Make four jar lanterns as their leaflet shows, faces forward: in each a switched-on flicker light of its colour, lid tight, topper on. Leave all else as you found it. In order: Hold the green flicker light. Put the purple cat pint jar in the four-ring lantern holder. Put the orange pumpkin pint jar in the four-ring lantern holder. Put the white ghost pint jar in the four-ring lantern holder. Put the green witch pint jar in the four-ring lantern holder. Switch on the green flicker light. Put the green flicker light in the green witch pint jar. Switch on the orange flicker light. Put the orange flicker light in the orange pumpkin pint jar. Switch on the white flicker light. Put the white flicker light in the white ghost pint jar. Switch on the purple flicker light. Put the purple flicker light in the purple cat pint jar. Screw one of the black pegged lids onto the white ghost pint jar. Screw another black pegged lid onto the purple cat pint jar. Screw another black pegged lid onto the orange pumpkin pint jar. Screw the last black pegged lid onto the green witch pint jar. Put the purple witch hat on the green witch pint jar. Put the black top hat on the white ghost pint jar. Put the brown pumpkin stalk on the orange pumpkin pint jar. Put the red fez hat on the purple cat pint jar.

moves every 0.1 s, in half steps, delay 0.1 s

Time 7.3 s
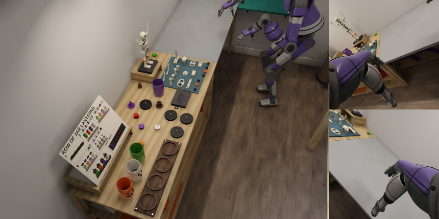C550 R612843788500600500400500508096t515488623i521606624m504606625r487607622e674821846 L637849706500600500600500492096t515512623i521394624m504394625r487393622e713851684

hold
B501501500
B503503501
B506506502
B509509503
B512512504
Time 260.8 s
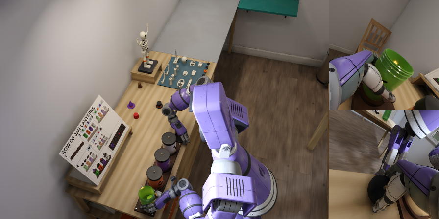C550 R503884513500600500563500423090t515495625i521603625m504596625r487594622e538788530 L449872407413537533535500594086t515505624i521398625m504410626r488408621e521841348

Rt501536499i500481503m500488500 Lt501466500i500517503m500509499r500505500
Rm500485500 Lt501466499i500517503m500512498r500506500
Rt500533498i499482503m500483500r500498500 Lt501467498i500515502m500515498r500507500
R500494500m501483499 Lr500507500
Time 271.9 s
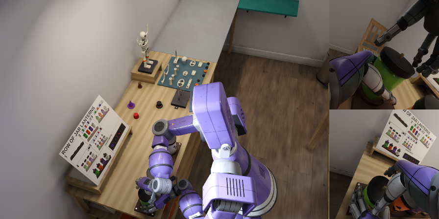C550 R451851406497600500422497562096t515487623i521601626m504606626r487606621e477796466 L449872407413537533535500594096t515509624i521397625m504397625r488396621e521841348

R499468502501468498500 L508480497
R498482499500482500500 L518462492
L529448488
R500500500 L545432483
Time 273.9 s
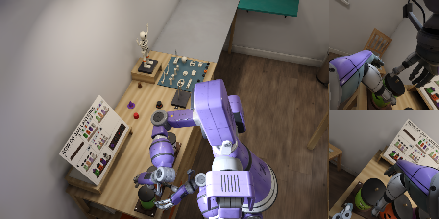C550 R453843409497600500407497537096t515487623i521601626m504606626r487606621e476790475 L471847403413537531533500594096t515509624i521397625m504397625r488397621e543841342

B494472517
L499500502 B493469519
B492466521
B491464522
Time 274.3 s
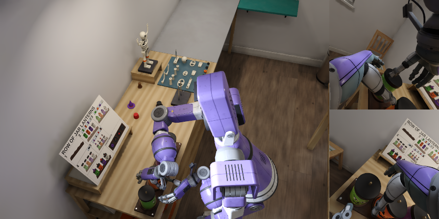C550 R457843415497600500405497532096t515487623i521602626m504606626r487606621e477790482 L475847410411537526528500596096t515509624i521397625m504397625r488397621e550841352

B491462523
B491460524
B491460524
B491460525
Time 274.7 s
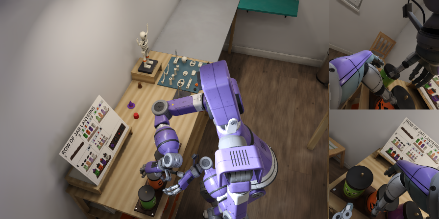C550 R461843424497600499403497525096t515487623i521602626m504606626r487606621e477790491 L480847420409537520522500598096t515509624i521397625m504397625r488397621e559841367

B491461524
B491462524
B492464522
B492466520
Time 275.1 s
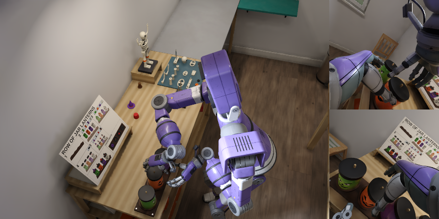C550 R466843434497600499402497519096t515487623i521602625m504606626r487606621e476790502 L485847431408537514515500599096t515509624i521397625m504397625r488397621e566841384

B493469518
B493473517
B494476515
B495481512
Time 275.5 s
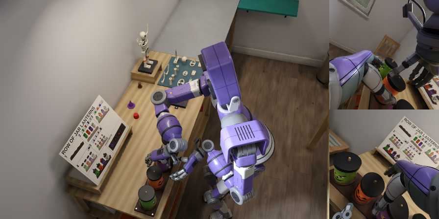C550 R468843441497600499401497513096t515487623i521602625m504606626r487606621e475790510 L487847439408537509510500600096t515509624i521397625m504397625r488397621e572841397

B497485509
B498490507
B499494504
hold
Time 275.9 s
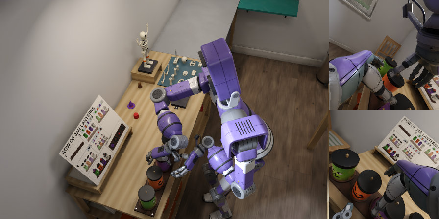C550 R469843444497600499401497511096t515487623i521602625m504606626r487606621e475790514 L488847443407537507507500600096t515509624i521397625m504397625r488397621e574841404

hold
hold
hold
Ri501504499r500492501
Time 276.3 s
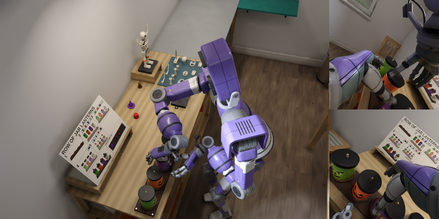C550 R469843444497600499401497511096t515487623i521602625m504606626r487606621e475790514 L488847443407537507507500600096t515509624i521397625m504397625r488397621e574841404

Ri502504499m501501500r500467497
Ri502503499m502501500r502441474
Rr503447449
Rr506473455
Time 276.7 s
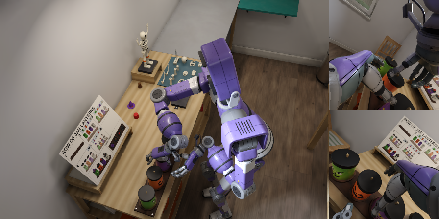C550 R469843444497600499401497511096t515487623i523605624m506607626r486553605e475790514 L488847443407537507507500600096t515509624i521397625m504397625r488397621e574841404

Rr501496476
Rr499499493
Rr500500495
hold
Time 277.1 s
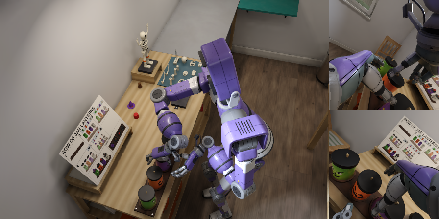C550 R469843444497600499401497511096t515488623i523606624m506607626r490540570e475790514 L488847443407537507507500600096t515509624i521397625m504397625r488397621e574841404

hold
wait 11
R496498511t500510502i501492501m500495500
R490496526t500516502i501486501m500489500
R479494552t500515501i500487501m500489500
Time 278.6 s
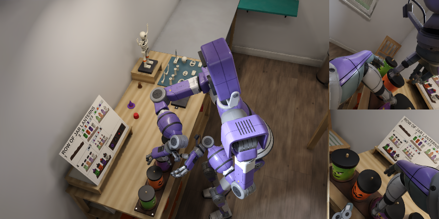C550 R469843445497600499401497511096t515490623i523603625m506605626r490540566e475790515 L488847443407537507507500600096t515509624i521397625m504397625r488397621e574841404

R472494577t500510500i500489500m500489500
R461496603t500510500i500489500m500489500e505476612
R456498618501500498500t500506500i500491500m500488500e517468627
R455498624t500504500i500496500m500494500e530470632
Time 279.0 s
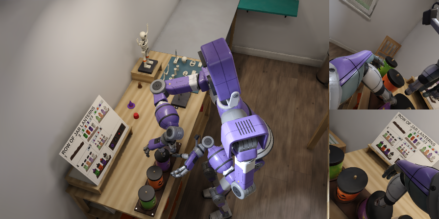C550 R463842460497600499401497511065t515507625i524585626m506590626r490540566e475787532 L488847443407537507507500600096t515509624i521397625m504397625r488397621e575841404

R454500628t500503500i500498500m500495500e543472631
R455500626i500498500m500498500e555472623
R451498629t500511499i499493499m500494499r500500498e566468616
R454500628t500500499i500499500m500498500r499500500e571470603
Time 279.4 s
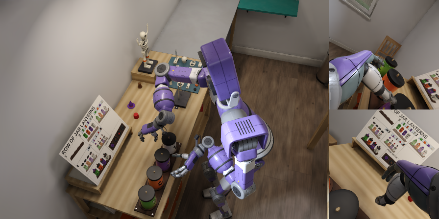C550 R455842483498600499401498511054t515512625i524581626m506582626r490540566e483781558 L488847443407537507507500600096t515509624i521397625m504397625r488397621e575841404

R454502628501500498500t500498500i500502500e574474591
R453500624r500500501e573476576
R453498625m500501500e573476565
R452498627e569478555
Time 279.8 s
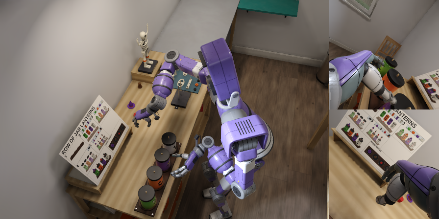C550 R445842509499600499401499510050t515514624i523579625m506580626r490540566e498775578 L488847443407537507507500600096t515509624i521397625m504397625r488397621e575841404

R454504628e560484543
R454510628
R455520624500500500500
R456534618
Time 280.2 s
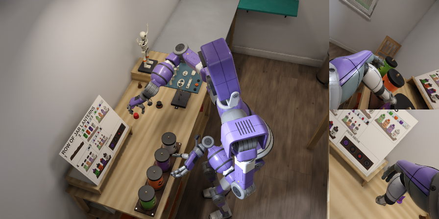C550 R434843538499600499401499510052t515513625i523580625m506580626r490540566e510772587 L488847443407537507507500600096t515509624i521397625m504397625r488397621e574841404

R456548616
R456556616502500501500
R460558611503500499500
R461560609e467514480
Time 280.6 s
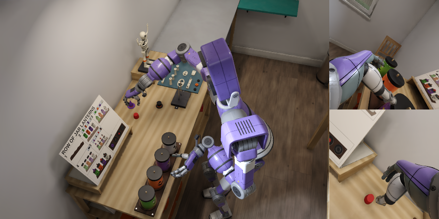C550 R426850559500600499401500510052t515513625i523580625m506580626r490540566e512773588 L488847443407537507507500600096t515509624i521397625m504397625r488397621e574841404

R462556601
R468542580
R480532557
R488518532
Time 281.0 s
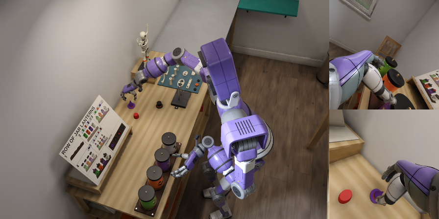C550 R418862581500600500401500510052t515513625i523580625m506580626r490540566e506777584 L488847443407537507507500600096t515509624i521397625m504397625r488397621e574841404

R493508512
hold
hold
hold
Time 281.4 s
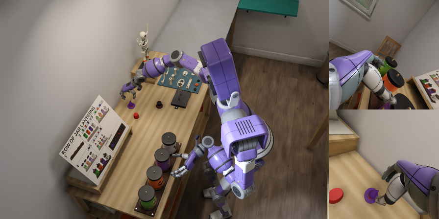C550 R416865587500600500401500510052t515513625i523580625m506580626r490540566e504779582 L488847443407537507507500600096t515509624i521397625m504397625r488396621e574841404

R501504498
R503512499
R504528500
R502542501t500503500i500497500m500497500
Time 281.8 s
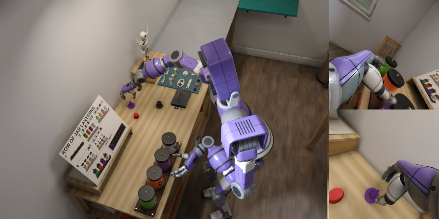C550 R416866587500600500401500510052t515513625i523580625m506580626r490540566e504779582 L488847443407537507507500600096t515509624i521397625m504397625r488397621e574841404

R500556500t500506500i500495500m500494500
R502562501i500495500
R502554501t500505500i500495500m500494500
R499542502t500504500i500495500m500494500
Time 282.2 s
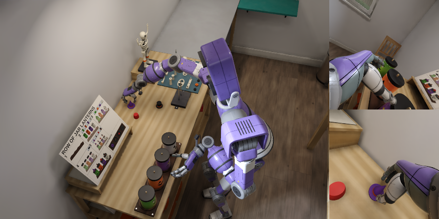C550 R416876587500600500401500510043t515518625i523576625m506575626r490540566e501786578 L488847443407537507507500600096t515509624i521397625m504397625r488397621e574841404

R499524502t500504500i500495500m500494500
R500510500t500505500i500495500m500494500
R500502500t500505500i500495500m500494500
Rt500505500i500495500m500494500
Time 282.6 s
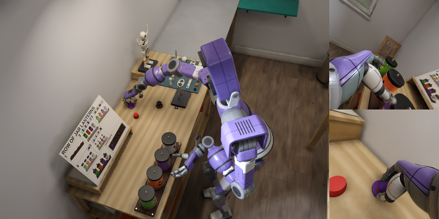C550 R416882587500600500401500510031t515523625i523569625m506568626r490540566e500791575 L488847443407537507507500600096t515509624i521397625m504397625r488397621e574841404

Rt500501500i500495500m500499500
Rt500505499i500498500m500498499
Rt500511498i499497499m500496498r500500498
Rt501515496i499495498m500494497r500500497
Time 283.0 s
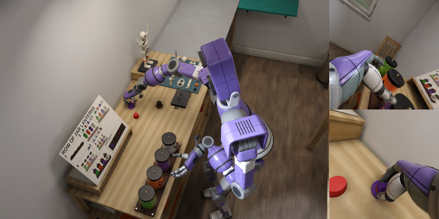C550 R416882587500600500401500510026t515524625i524566626m506565626r490540566e500791575 L488847443407537507507500600096t515509624i521397625m504397625r488397621e574841404

Rt501511497i499495498m500495498r500500497
R500494500t501511497i500493498m500493498r500500497
R501484496r500500497
R507468483500496500500i499494499r500500497
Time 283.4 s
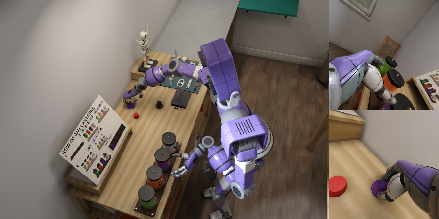C550 R416882587500600500401500510024t515526624i524566625m506564625r490540562e500791575 L488847443407537507507500600096t515509624i521397625m504397625r488397621e574841404

R515452467500494500500e512438530
R526436446500492500500m500494498r500501497
R535428428498490499500t501514497i499493498
R543424414499486497500t501516496i499492498m500493497r500501498
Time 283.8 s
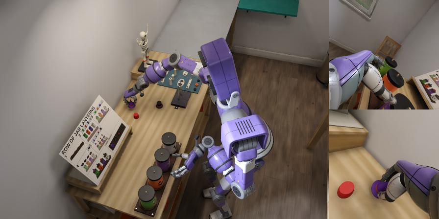C550 R419872580500600501400500506024t515526624i524565626m506564626r490541559e503780581 L488847443407537507507500600096t515509624i521397625m504397625r488396621e574841404

R544416405499486497500m500492497r500501499
R545414402500484500500r500501499
R545416402500484500500r500501499
R543416401499484497500
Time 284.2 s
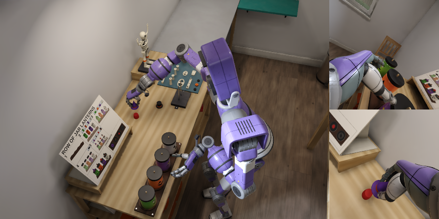C550 R428856562500600501400500497023t515526624i524565626m507564625r490542557e513772589 L488847443407537507507500600096t515509624i521397625m504397625r488397621e574841404

R543418401499484497500
R542428398499484497500
R539438391499484497500e483486493
R536456383499484497500
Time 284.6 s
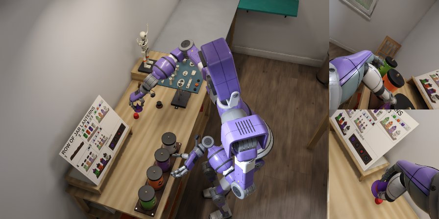C550 R437840542500600500401500486023t515526624i524565626m507564625r490543556e517769591 L488847443407537507507500600096t515509624i521397625m504397625r488397621e574841404

R530474376500484500500
R527492373501484498500
R525496366501484498500e419502449
R524500368498484499500e417502437
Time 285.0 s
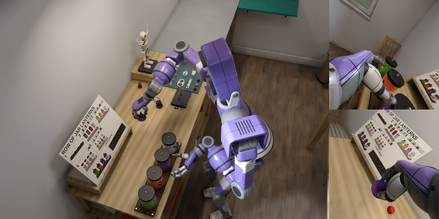C550 R443833520500600500403500476023t515526624i524565626m507564625r490543556e507768585 L488847443407537507507500600096t515509624i521397625m504397625r488397621e574841404

R526500364498484499500e415504426
R526500368500484500500e418510414
R524498368500484500500e423508407
R523502365498484499500e427508396
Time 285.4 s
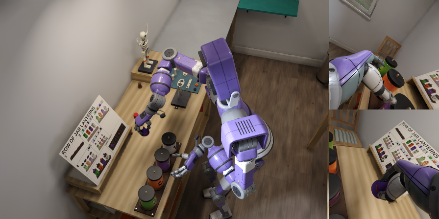C550 R449833490500600500407501464023t515526624i524565626m507564625r490543556e490769571 L488847443407537507507500600096t515509624i521397625m504397625r488397621e574841404

R518504367498486499500e436510389
R512508365500486500500e444512381
R505510367500484500500e455514379
R500516364499484502500e467516377
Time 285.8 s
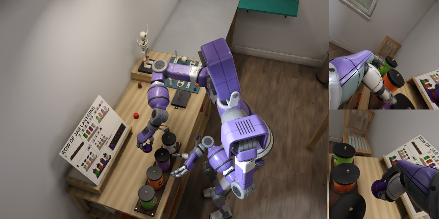C550 R453834465501600500410501456023t515526624i524565626m507564625r490543556e476771548 L488847443407537507507500600096t515509624i521397625m504397625r488397621e574841405

R495518365497484501500e478518377
R491518365497484501500e488518377
R490520367500484500500e499520377
R492518374499486502500e510516383
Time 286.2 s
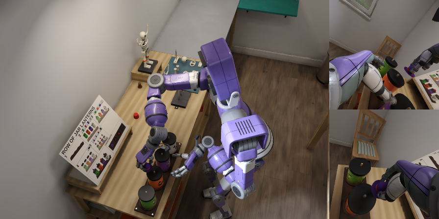C550 R453837438501600501416501446023t515526624i524565626m507564625r490543556e471774522 L488847443407537507507500600096t515509624i521397625m504397625r488397621e574841405

R493516387497488501500t502516496e515514396
R493512415497490501500
R494508444499492502500
R496502473
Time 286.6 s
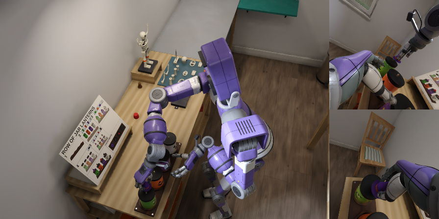C550 R452841411501600501422502438023t516526624i524565626m507564625r490543556e474777501 L488847443407537507507500600096t515509624i521397625m504397625r488397621e574841404

R497502492
hold
hold
hold
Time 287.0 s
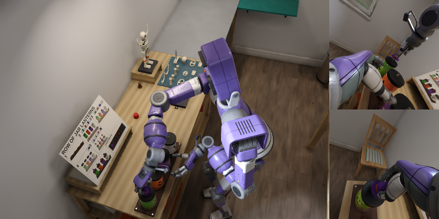C550 R451841407500600501423501436023t516526624i524565626m507564625r490543556e475778497 L488847443407537507507500600096t515509624i521397625m504397625r488396621e574841404

hold
R500504500
R503506499
R503510499
R503512499
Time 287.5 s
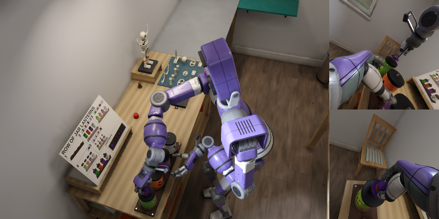C550 R451842407500600501423501436023t516526624i524565626m507564625r490543556e475778497 L488847443407537507507500600096t515509624i521397625m504397625r488397621e574841404

R501516498
R501516498
R500518500
R500518500
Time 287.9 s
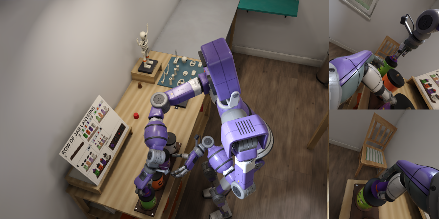C550 R452845407500600501423501436023t516526624i524565626m507564625r490543556e476780497 L488847443407537507507500600096t515509624i521397625m504397625r488397621e574841404

R500516500
R500510500t501512497i499494498m499495498
R500504500501500498500t500504499i500498499m500498499
Rt500499500i500501500m500501500
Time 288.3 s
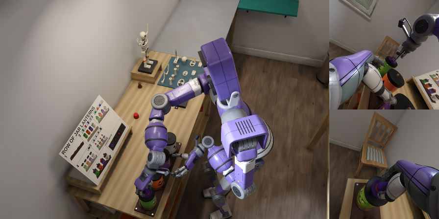C550 R451848407500600501423501436023t516526624i524565626m506564625r490543556e476782496 L488847443407537507507500600096t515509624i521397625m504397625r488397621e574841404

Rt500499500i500501500
Rt500498500i500502500m500502500
Rt500498500i500502500m500502500
Rt500495500i500506500m500507500r500499502
Rt500491500i500510500m500512500r500499505
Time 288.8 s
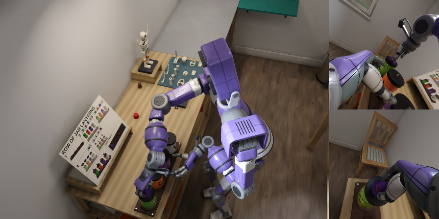C550 R452848407501600501423502436029t516523624i524568625m506566626r490543556e476782496 L488847443407537507507500600096t515509624i521397625m504397625r488397621e574841404

Rt500494500r500498506
Rr500499506
Rr500499505
Rt499500500
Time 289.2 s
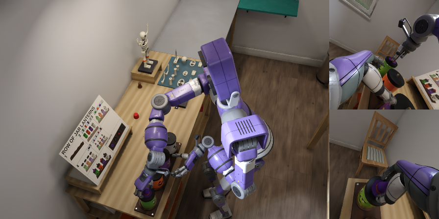C550 R452848407501600501423502436047t516516624i524578625m506578626r490540562e476782496 L488847443407537507507500600096t515509624i521397625m504397625r488397621e574841404

Ri499500500
hold
hold
R500494500
R500486500
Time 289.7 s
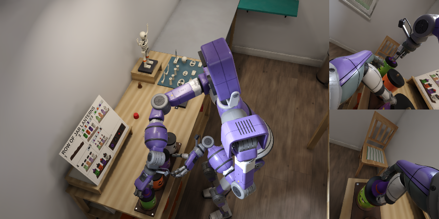C550 R452848407501600501423502436047t515516624i523578625m506578626r490540566e476782496 L488847443407537507507500600096t515509624i521397625m504397625r488397621e574841404

R500472500
R500460500
R500446500e493466508
R499440502e491460507
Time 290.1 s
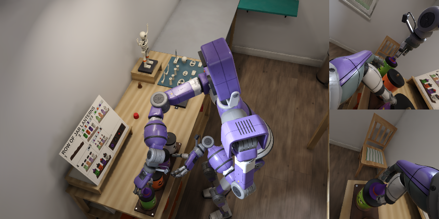C550 R452842407501600501423501436047t515516624i523578625m506578626r490540566e475780497 L488847443407537507507500600096t515509624i521397625m504397625r488397621e574841404

R500438500e493462506
R500442500500500500500e496466505
R500452500
R500468500
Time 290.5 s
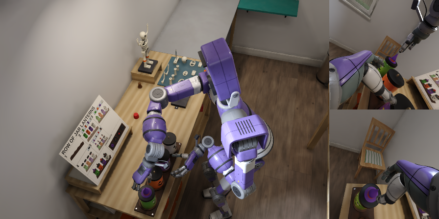C550 R451829407501600501423501436047t515516624i523578625m506578626r490540566e474772498 L488847443407537507507500600096t515509624i521397625m504397625r488397621e574841404

R502484501
hold
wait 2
Rt500499500i500501500m500499499
Rt500493501i498508501m499489495
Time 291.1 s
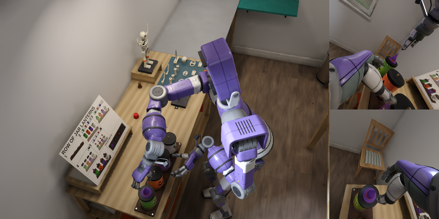C550 R452826407501600501423501436047t515516624i523578625m506578626r490540566e474770498 L488847443407537507507500600096t515509624i521397625m504397625r488397621e574841404

Rt500483501i495518501m499474480
Rt501477499i495520499m500469461
Rt500480498i494518497m500481462
Ri498510498m500493474
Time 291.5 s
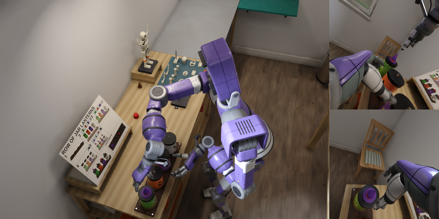C550 R452826407501600501423501436058t515500625i519595626m505550602r490540566e474770498 L488847443407537507507500600096t515509624i521397625m504397625r488397621e574841404

Rt500495499i498505499m501499489
Rm501499494
hold
R500502506t500511501i499496501m500500499
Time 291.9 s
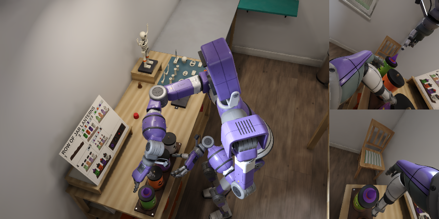C550 R452826407501600501423501436071t515488623i516604624m506544575r490540566e474770498 L488847443407537507507500600096t515509624i521397625m504397625r488397621e574841404

R502502518500498500500i499491501
R503506542500496500500t500512501i500488501
R506510571500492500500t500511500i500493499
R508514600500488500500t500513500i500496498e487500604
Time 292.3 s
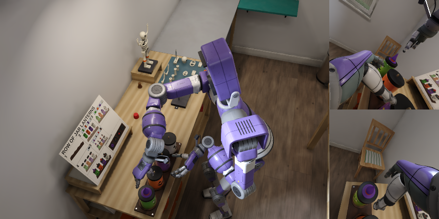C550 R452827413501600501424501435051t515501625i515591627m506544575r490540566e473770503 L488847443407537507507500600096t515509624i521397625m504397625r488397621e574841404

R511516618500484500500t500512500i500494499e494498624
R511516629501484498500t500504500i500489500e504500637
R513518636501484498500t500503500i500495500e518502640
R513518636501484498500t500502500i500495500e530500641
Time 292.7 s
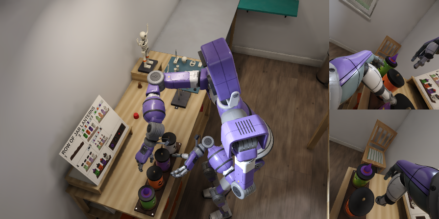C550 R454830438500600500431500427035t515513625i515582625m506544575r490540566e471770527 L488847443407537507507500600096t515509624i521397625m504397625r488397621e574841404

R514516634501482498500m500500499e543496635
R513520636501482498500t500507499i500492499m500500497r500500498e556496632
R512518634500484500500t500499500i500499500m500499500r500500501e567490625
R511520636501484498500t500499500m500500501r500500501
